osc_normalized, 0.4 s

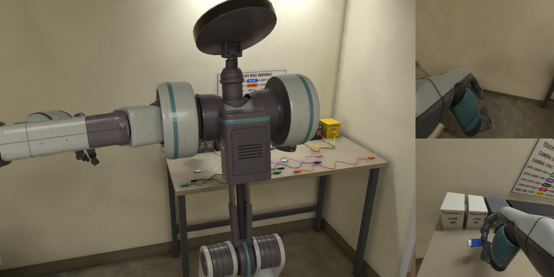R 793 -4 73, 12 24 -96, 88 -47 -1, 0, tips 23 48 134, 34 63 135, 9 56 79. L 430 516 217, 16 -20 -97, -78 -63 0, 11, tips 24 -36 134, 26 -81 135, 8 -54 93. Base. Camera -950 306 817, 91 -21 -36, -23 -97 -2

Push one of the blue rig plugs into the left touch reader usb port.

[0.002, 0.156, -0.022, -0.002, 0.002, -0.446, 1.00, 0.000, 0.000, 0.000, 0.000, 0.000, 0.000, 0.000, 0.000, 0.000, 0.000, 0.000, 0.000, 0.000, 0.000, 0.000, 0.81, 0.000, 0.000, 0.000, 0.000, 0.000, 0.000, 0.000, 0.000, 0.000, 0.000, 0.000, 0.000]
